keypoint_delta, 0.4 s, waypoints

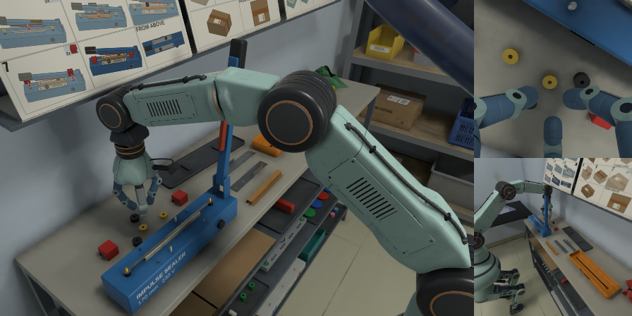R -215 562 617, 1 100 -1, -60 0 -80, 25, tips 0 -24 145, 16 10 145, -17 10 145. Base. Camera 1489, 1 57 82, 100 -1 0

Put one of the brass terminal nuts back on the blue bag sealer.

R493542506496499511501499492t500500501i505502502m495502502
